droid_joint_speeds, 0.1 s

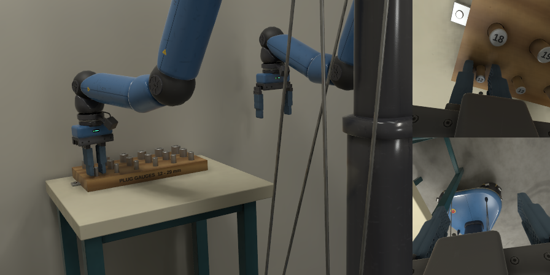R joints -4 17 96 0 -113 4, 526 -182 140, 0 0 -100, 0 -100 0, 94. L joints 21 20 75 0 -95 -10, 526 383 48, 0 0 -100, 18 -98 0, 23. Torso joints 807. Base. Camera -715 649 358, 89 -42 -19, -44 -90 -5

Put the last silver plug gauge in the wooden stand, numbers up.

[0.00, 0.00, 0.01, 0.00, 0.00, 0.00, 0.00, -0.01, -0.03, 0.35, 0.00, -0.32, 0.01, 0.76, 0.000, 0.000, 0.000, 0.00]
